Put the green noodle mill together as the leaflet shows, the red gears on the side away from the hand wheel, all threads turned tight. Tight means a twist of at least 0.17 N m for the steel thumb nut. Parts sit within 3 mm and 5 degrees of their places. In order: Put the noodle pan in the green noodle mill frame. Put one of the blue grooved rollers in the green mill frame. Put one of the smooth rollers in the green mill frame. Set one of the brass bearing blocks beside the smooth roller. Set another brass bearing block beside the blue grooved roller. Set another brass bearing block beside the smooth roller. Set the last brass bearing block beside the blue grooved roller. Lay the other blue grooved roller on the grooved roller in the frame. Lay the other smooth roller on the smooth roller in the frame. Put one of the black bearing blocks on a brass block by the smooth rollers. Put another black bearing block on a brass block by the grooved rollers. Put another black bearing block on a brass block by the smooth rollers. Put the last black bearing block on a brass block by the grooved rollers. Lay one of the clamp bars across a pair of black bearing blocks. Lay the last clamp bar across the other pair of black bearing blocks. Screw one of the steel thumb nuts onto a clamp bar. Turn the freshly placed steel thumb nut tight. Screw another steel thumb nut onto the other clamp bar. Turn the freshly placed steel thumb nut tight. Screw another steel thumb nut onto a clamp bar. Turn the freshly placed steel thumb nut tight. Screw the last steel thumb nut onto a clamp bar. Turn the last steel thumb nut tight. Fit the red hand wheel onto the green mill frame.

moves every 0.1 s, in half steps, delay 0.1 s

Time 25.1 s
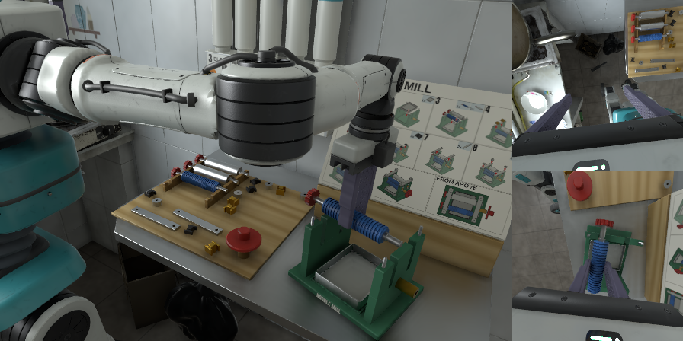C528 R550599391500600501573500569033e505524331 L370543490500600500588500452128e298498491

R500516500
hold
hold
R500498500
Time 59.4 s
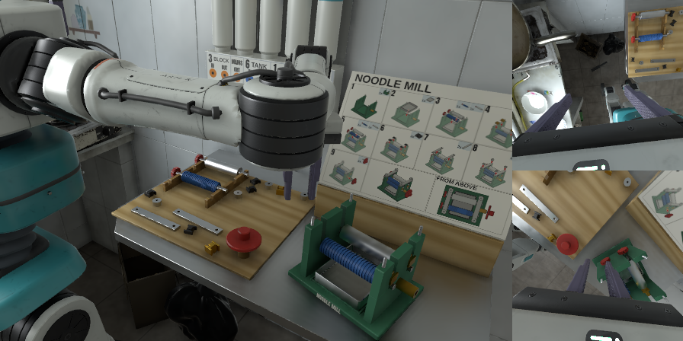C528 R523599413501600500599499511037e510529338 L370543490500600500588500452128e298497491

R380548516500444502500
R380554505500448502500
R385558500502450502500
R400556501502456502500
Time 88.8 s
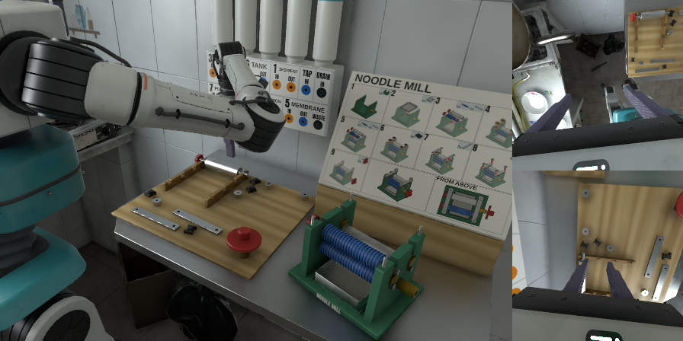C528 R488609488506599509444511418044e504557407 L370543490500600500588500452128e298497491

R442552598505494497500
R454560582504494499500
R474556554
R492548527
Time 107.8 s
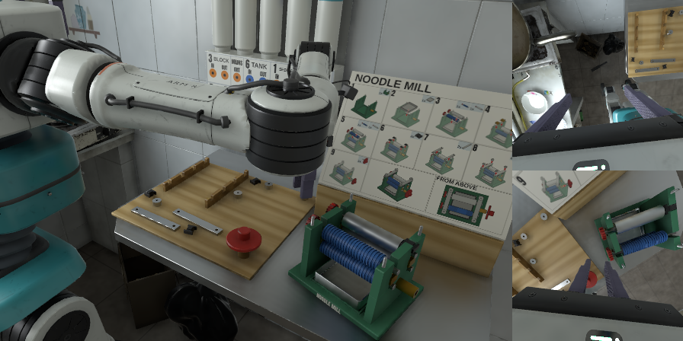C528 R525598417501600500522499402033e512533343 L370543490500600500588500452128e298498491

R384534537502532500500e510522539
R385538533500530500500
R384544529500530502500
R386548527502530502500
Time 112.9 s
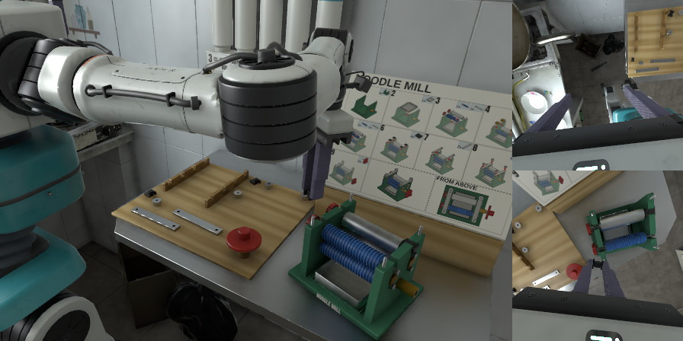C528 R537589399500600500541500409024e505523330 L370543490500600500588500452128e298497491

R597504418500466500500
R592512421498468498500
R578530433498472498500
R562544448498476498500
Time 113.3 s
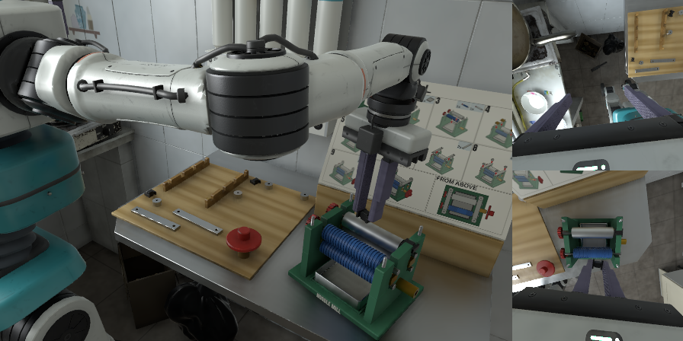C528 R556590383499600500559501420024e504522329 L370543490500600500588500452128e298498491

R537546469498486498500
R517542489500494498500
R504530499
R500516500
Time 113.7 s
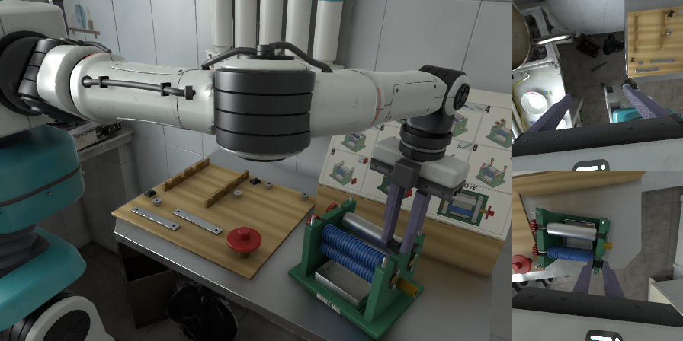C528 R565600375500600500568500427024e505523331 L370543490500600500588500452128e298497491

hold
R500502502
hold
hold
hold
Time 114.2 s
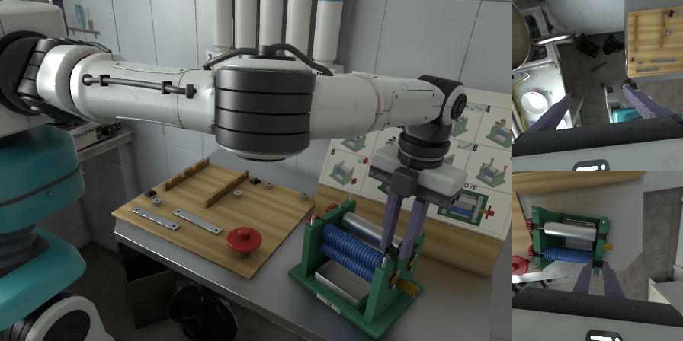C528 R565601375501600500568500427024e505523331 L370543490500600500588500452128e298497491

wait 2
R500502500
R500504500
R500508498
R500514498
R498520500
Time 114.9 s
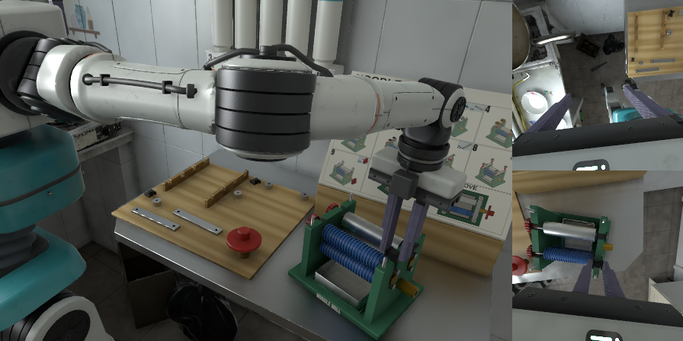C528 R565603375500600500568500427024e505523331 L370543490500600500588500452128e298497491

R500522500
R500514500
hold
hold
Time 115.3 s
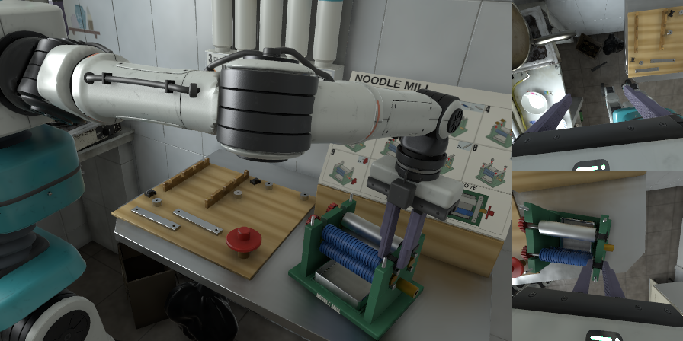C528 R565606375500600500568500427024e506524331 L370543490500600500588500452128e298497491

hold
R500500500500500500510
R500500500500500502509
hold
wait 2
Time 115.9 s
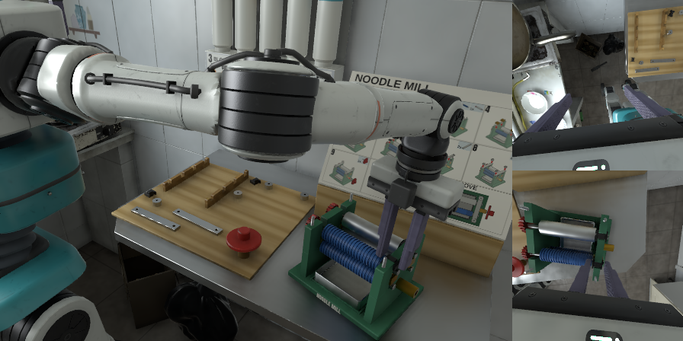C528 R565606375500600500568500427033e506524332 L370543490500600500588500452128e298497491

hold
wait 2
R500486502
R497470505500498500500
R486462526500490500500
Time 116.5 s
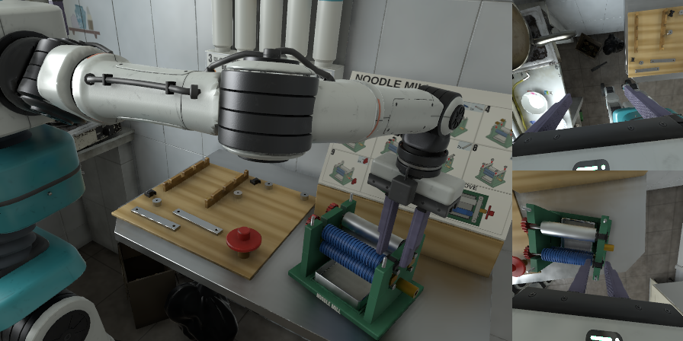C528 R565603375500600500569500427033e506523331 L370543490500600500588500452128e298497491

R473460551502480500500
R458468583502470502500
R447478605504462503503
R443488617505458503500
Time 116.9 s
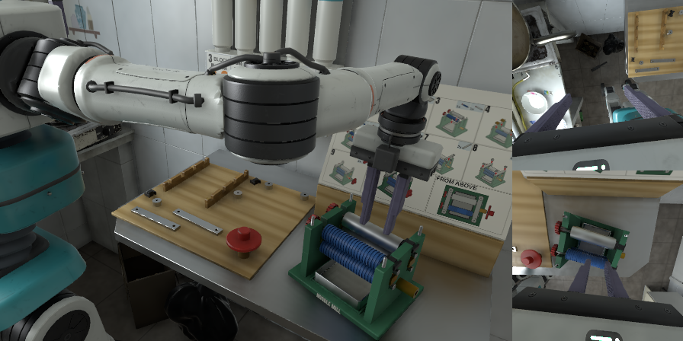C528 R558596389499600501581502441033e507525333 L370543490500600500588500452128e298497491

R440494618505458503500
R438502620506458501500
R440508618506458501500
R440512618506458501500e522536578
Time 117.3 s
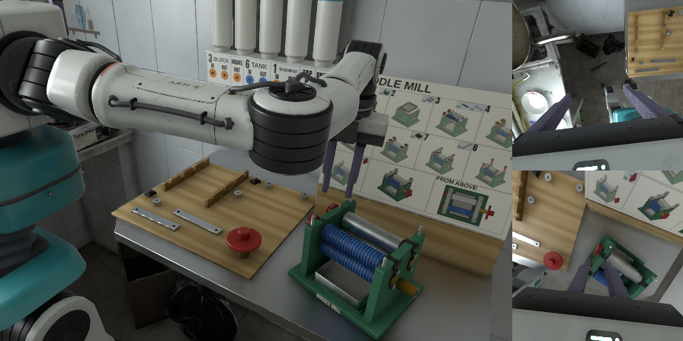C528 R543596419496600505597505474036e513536348 L370543490500600500588500452128e298497491

R440516618506458501500
R441522616508458502500
R441530616508458502503
R443534617508460500500
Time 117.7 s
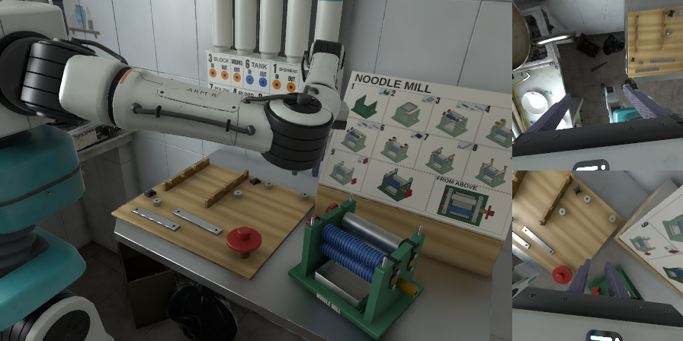C528 R529601446493599508600506507036e516544368 L370543490500600500588500452128e298497491

R444538613509460498500
R444544611509460498500
R444548611509462498500
R444554609509462498500
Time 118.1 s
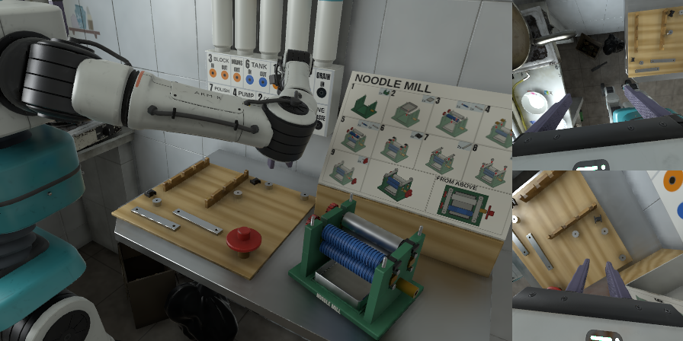C528 R516610471491599511593504538039e512551390 L370543490500600500588500452128e298497491

R448560603507464497500
R455568589506470499500
R464570572506478499500
R478562544504488499500
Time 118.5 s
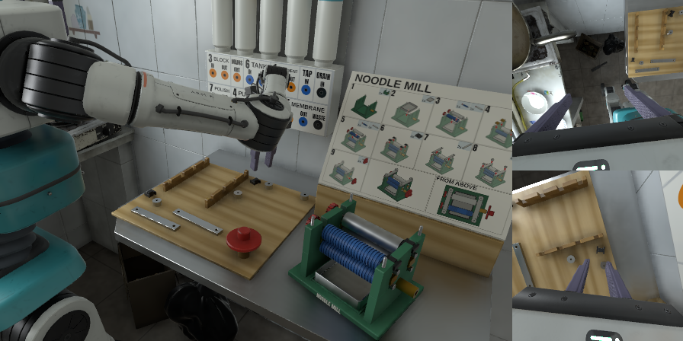C528 R507623489489599512582502557039e506555405 L370543490500600500588500452128e298497491

R489548522504494499500
R496532507
R500518502
hold
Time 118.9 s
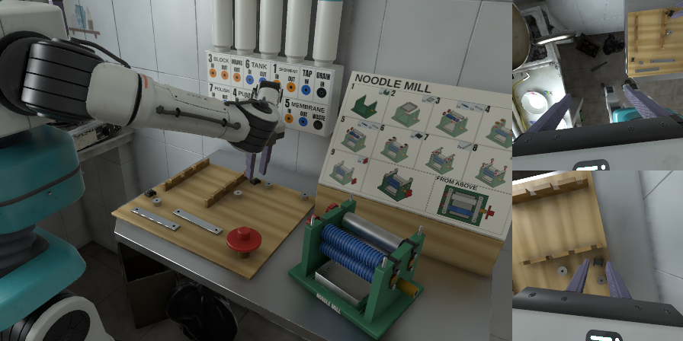C528 R504632494489599514579500561039e500559411 L370543490500600500588500452128e298497491

R500502500
hold
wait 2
R500510500
R500520502
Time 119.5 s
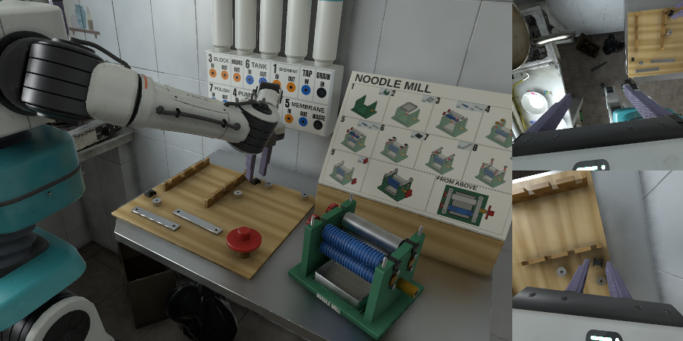C528 R504632494489598514579500561039e500559411 L370543490500600500588500452128e298498491

R499522504
R499516504
hold
hold
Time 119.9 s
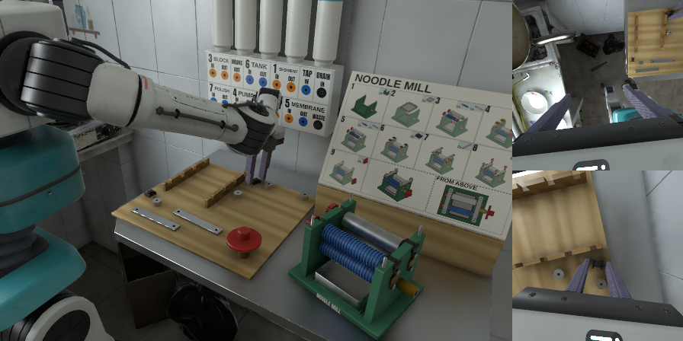C528 R504637495489598514579500561039e499561412 L370543490500600500588500452128e298498491

R500500500500500500461
hold
hold
hold
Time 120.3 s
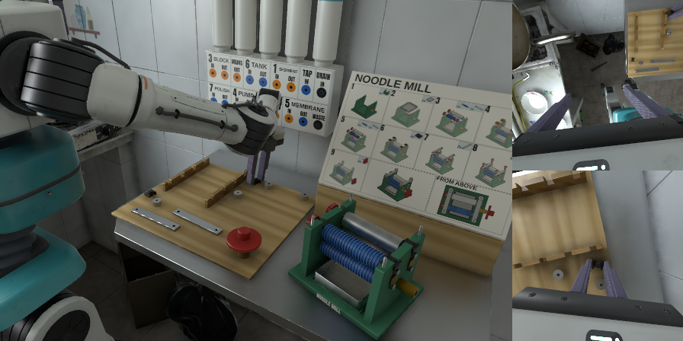C528 R504637495489598514579500561025e499561412 L370543490500600500588500452128e298498491

hold
hold
R503484496
R506468493500502500500
R512444482498506500500
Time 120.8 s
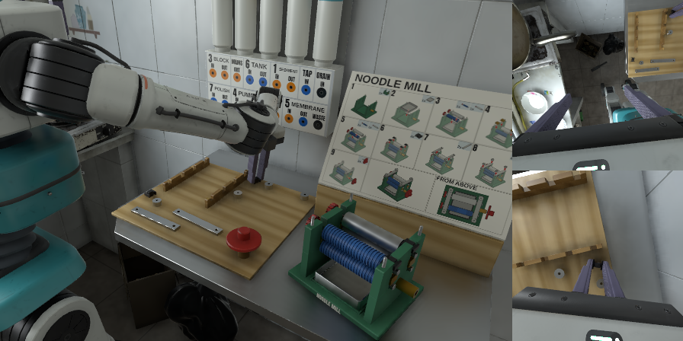C528 R505633494490598514580500560024e500560411 L370543490500600500588500452128e298498491

R519424467498512500500
R534416444498524500500
R547420422496538501500
R554434407494548501500
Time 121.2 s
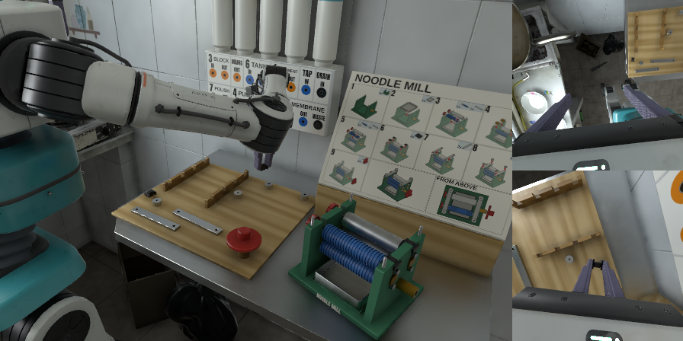C528 R510618485493599514588499548024e507555403 L370543490500600500588500452128e298498491

R558448400494554501500
R559456394496556499500
R562458392496558499500
R562460392498558500500
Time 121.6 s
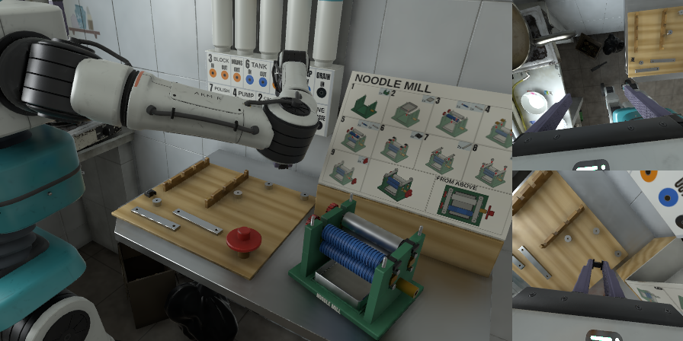C528 R523606462499599514600500509024e514549382 L370543490500600500588500452128e298498491

R561460394498558500500
R561458394500558498500
R561462394500558498500
R559468396502558498500
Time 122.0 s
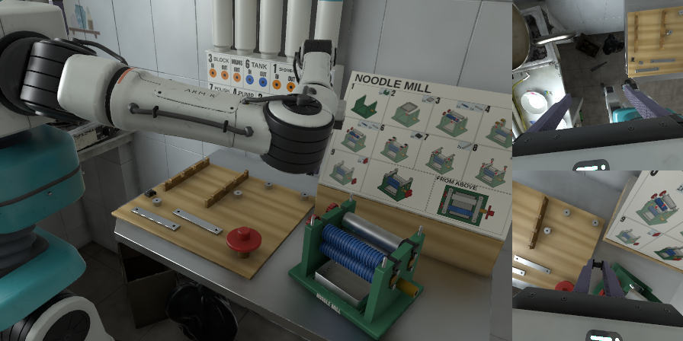C528 R539596435507599513591499459024e515539355 L370543490500600500588500452128e298498491

R556478401502554498500
R548500418502544498500
R535520440502532498500
R522532464500520498500
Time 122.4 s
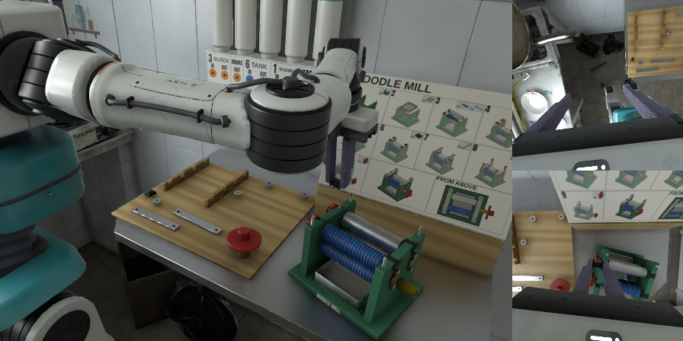C528 R549594418512599512573500432024e512532343 L370543490500600500588500452128e298498491

R510536484500508498500
R503528495
R500516500500500500500
R500508500
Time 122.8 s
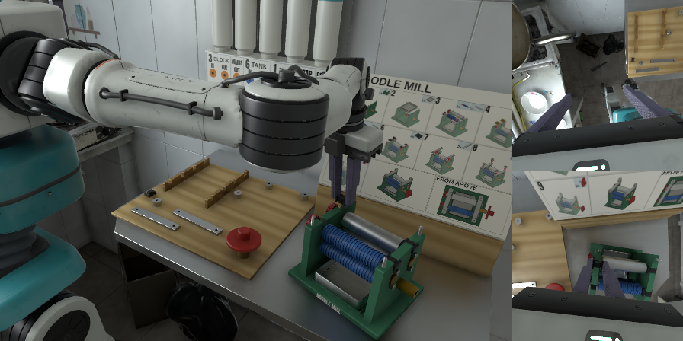C528 R551601415513598512569499427024e510530339 L370543490500600500588500452128e298498491

hold
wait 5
R500502502
R500504502502502500500
R500510502
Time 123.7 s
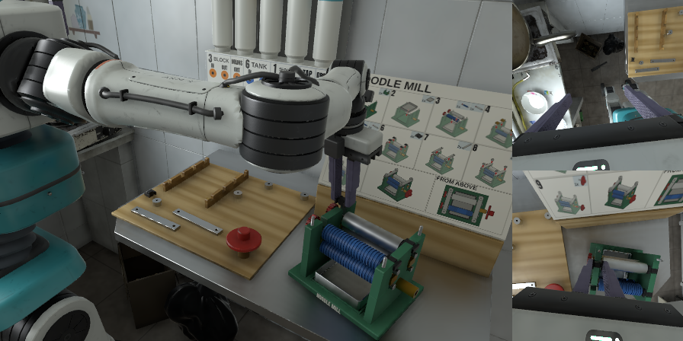C528 R551601415513598512569499427024e510530339 L370543490500600500588500452128e298498491

R500514500
R500520500
R500522500
R500514500
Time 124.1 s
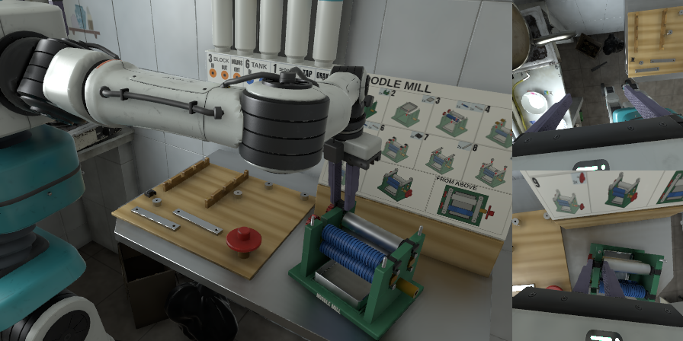C528 R551605415513598512568500427024e510530339 L370543490500600500588500452128e298498491

R500504500
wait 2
R500500500500500500510
R500500500500500500509
hold
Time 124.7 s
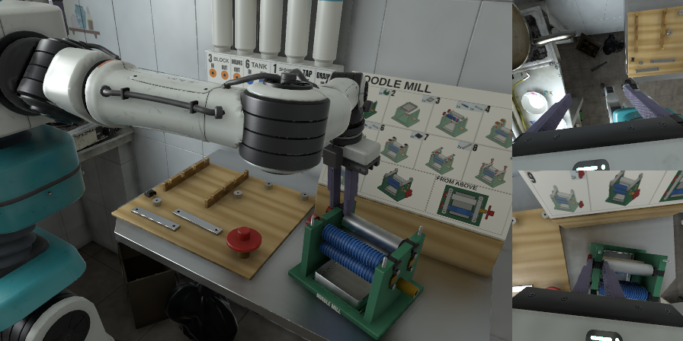C528 R551606415513598512568500427024e510531339 L370543490500600500588500452128e298498491

hold
hold
hold
hold
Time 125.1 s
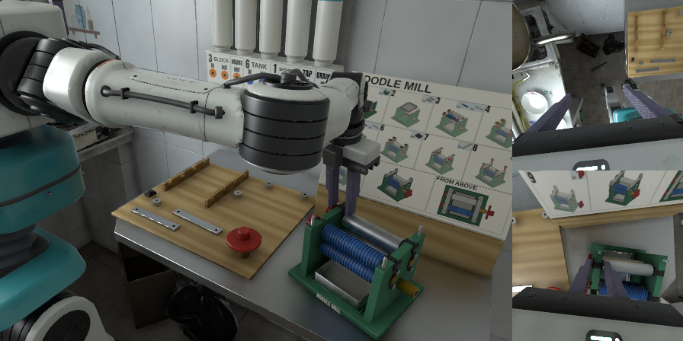C528 R551606415513598512568500427033e510531339 L370543490500600500588500452128e298498491

hold
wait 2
R500484500
R495470503500498500500
R477466512498490500500
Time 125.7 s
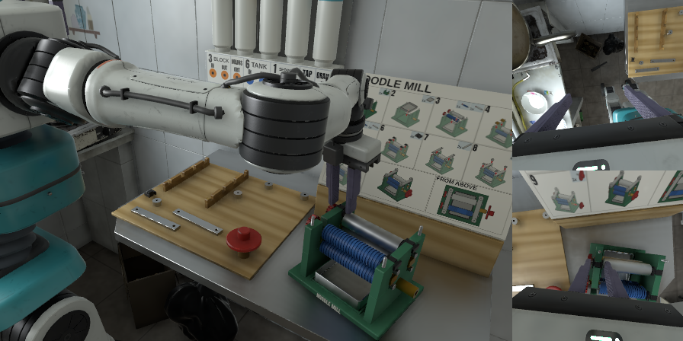C528 R551604415513598512568500427033e510530339 L370543490500600500588500452128e298498491

R453470521496482499500
R423480537494470499500
R397494550492460498497
R388508556490456498500
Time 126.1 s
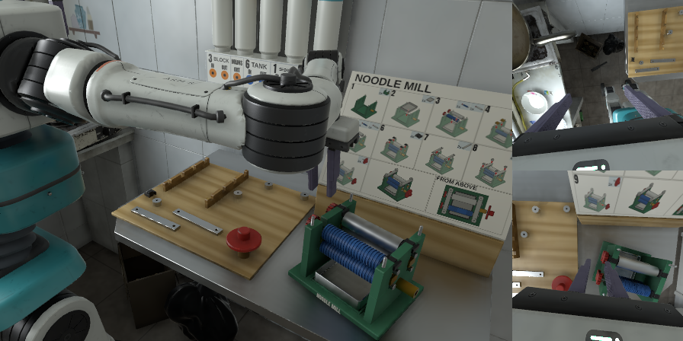C528 R537599421512599511580497441033e511531340 L370543490500600500588500452128e298497491

R383516559490454500500
R381520559491452502500e518542571
R380520556493452503500
R382520557494454501500
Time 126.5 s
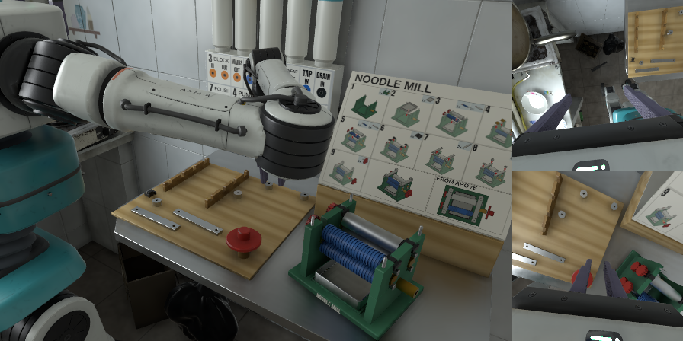C528 R511602434509599508596493473030e514540353 L370543490500600500588500452128e298498491

R381522559494454501500
R381522559493452503500
R382522557493452503500
R381520559493454503500
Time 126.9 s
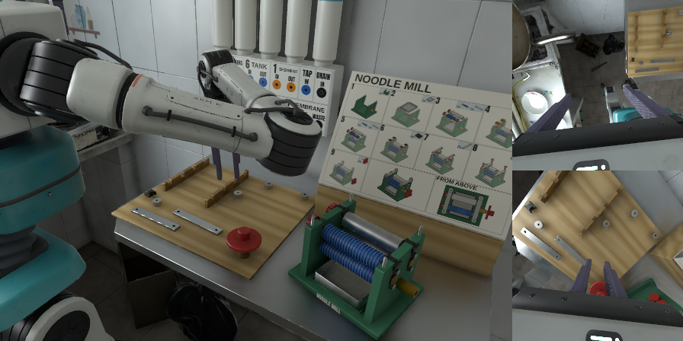C528 R484607447506600505599493510030e515551375 L370543490500600500588500452128e298498491

R379520558495454503500e461530616
R379522558495452503500e460506612
R382524557495452503500e450500610
R384528557497454504500
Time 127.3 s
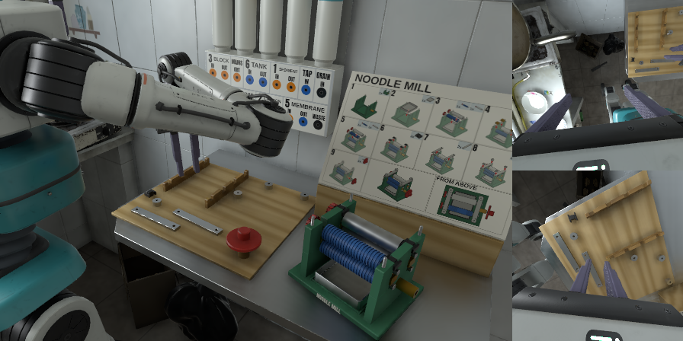C528 R454613462504600502587496550030e503557408 L370543490500600500588500452128e298497491

R386536556497456505500
R400548548497460504500
R420556538499468504500
R450554524501480504500
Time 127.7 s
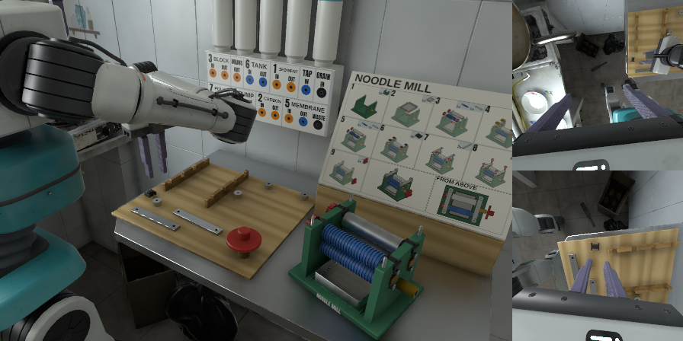C528 R432623472501600499568500574030e488561424 L370543490500600500588500452128e298497491

R477546512502492502500
R495534503
R500518502
R500508500
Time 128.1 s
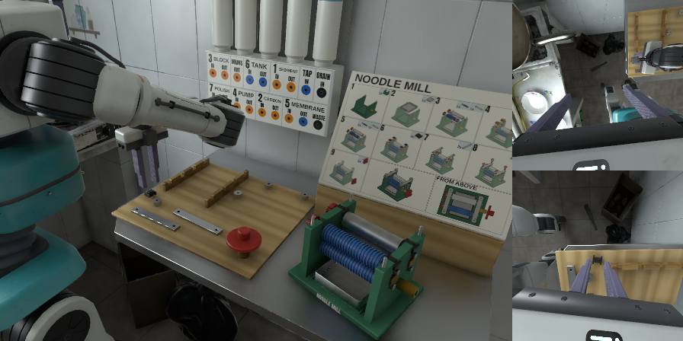C528 R429630474501600500565500576030e485564425 L370543490500600500588500452128e298497491

hold
hold
hold
hold
R500510500500498500500
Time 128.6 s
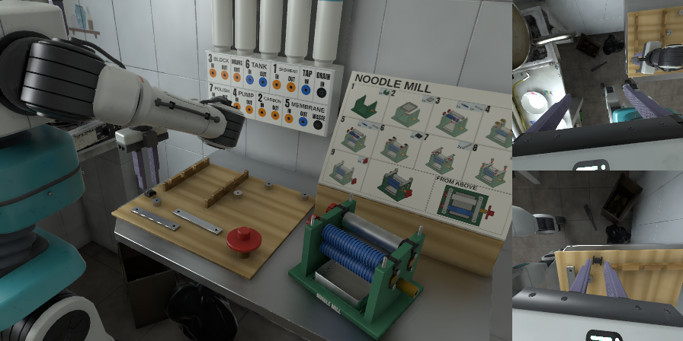C528 R429631474500600500565500576030e485564425 L370543490500600500588500452128e298497491

R498518500500496500500
R498522500
R498522500500498500500
R500518500
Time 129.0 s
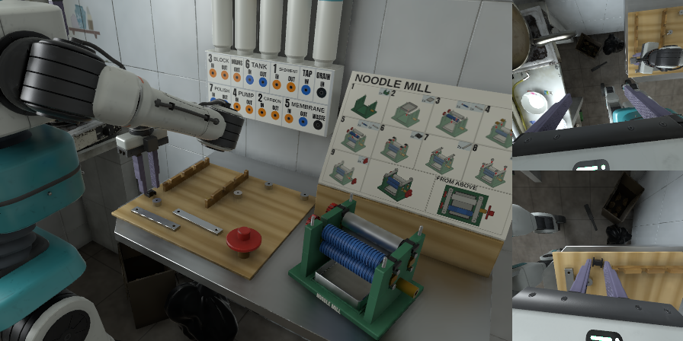C528 R429634474500600500564500577030e485566424 L370543490500600500588500452128e298497491

R500510500
R500504500
hold
R500500500500500502470
